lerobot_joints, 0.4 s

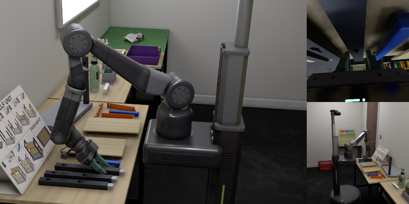R joints -23 67 94 19 63 9, 322 114 799, -71 2 -70, -3 -100 0, 42. Torso joints 525. Base. Camera 36 1530 1669, 7 -92 -37, -100 -8 3
{"j1.pos": -22.7, "j2.pos": 67.0, "j3.pos": 93.6, "j4.pos": 19.1, "j5.pos": 63.2, "j6.pos": 8.9, "grip.pos": 38, "t1.pos": 525.4, "forward.pos": 0.0, "left.pos": 0.0, "turn_left.pos": 0.0}

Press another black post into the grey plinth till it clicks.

{"j1.pos": -22.7, "j2.pos": 66.9, "j3.pos": 93.6, "j4.pos": 19.0, "j5.pos": 63.5, "j6.pos": 9.0, "grip.pos": 0, "t1.pos": 525.4, "forward.pos": 0.0, "left.pos": 0.0, "turn_left.pos": 0.0}
